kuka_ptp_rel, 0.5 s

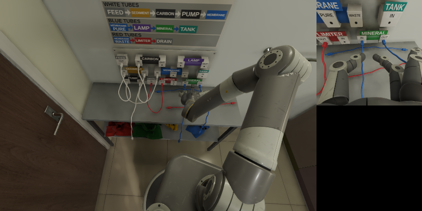R joints 8 64 33 127 37 -76 78, 615 204 941, 81 16 -57, 20 -98 2, 20, tips 0 -23 176, 30 117 164, 0 20 178, -30 123 159. Torso joints 917. Base. Head 22 60. Camera 2 182 1770, 47 19 -86, 37 -93 0

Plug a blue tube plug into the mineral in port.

PTP_REL {A1 -0.66, A2 -7.96, A3 1.97, A4 -0.01, A5 25.17, A6 9.06, A7 -6.86}
GRIP(20.1)
SET_index({index_x 0.0, index_y -1.2, index_z 1.0})
SET_ring({ring_x 0.0, ring_y -0.7, ring_z 0.0})
